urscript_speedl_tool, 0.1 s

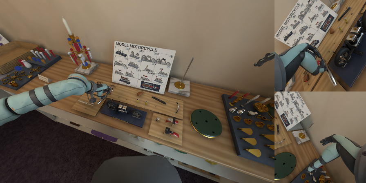R 444 215 254, 0 100 0, -3 0 100, 81, tips 13 -10 103, 18 89 104, 3 90 105. L -187 479 352, -1 100 0, -57 0 -82, 6, tips 15 -26 90, 15 -53 91, 5 -37 53. Base. Head -2 44. Camera 1364, 0 78 63, 100 0 0

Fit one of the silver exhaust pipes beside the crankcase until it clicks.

speedl(in_tool([0.000, 0.000, 0.000, 0.00, 0.00, 0.00]), a=5) # right
rq_move(0) # right
set_thumb([0.000, 0.000, 0.000]) # right
set_index([0.000, 0.000, 0.000]) # right
set_middle([0.000, 0.000, 0.000]) # right
speedl(in_tool([0.079, -0.036, -0.034, 0.01, 0.01, 1.24]), a=5) # left
rq_move(255) # left
set_thumb([0.000, 0.000, 0.000]) # left
set_index([0.000, 0.000, 0.000]) # left
set_middle([0.000, 0.000, 0.000]) # left
set_base([0.000, 0.000, 0.00])
set_head([0.00, 0.00])
